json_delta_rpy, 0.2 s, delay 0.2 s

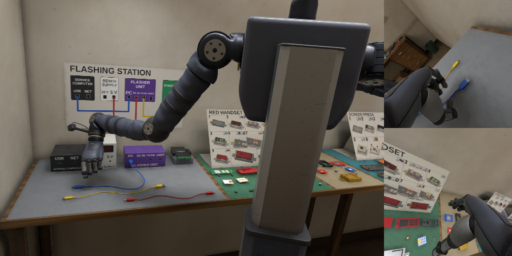R 492 -129 1116, 0 0 -100, 100 0 0, 96, tips 15 -12 123, 21 106 124, 4 106 125, -13 107 122, -28 104 102. L 101 674 843, 0 -1 -100, 96 27 0, 16, tips 17 -25 106, 17 -68 108, 6 -44 74, -10 -40 66, -21 -40 60. Base. Camera -783 142 1341, 95 15 -27, 18 -98 8

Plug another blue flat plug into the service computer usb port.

{"left": {"position": {"x": -7.7, "y": 6.3, "z": -6.9}, "rotation": {"roll": 0.4, "pitch": 0.1, "yaw": 4.0}, "grip": 0.17}}
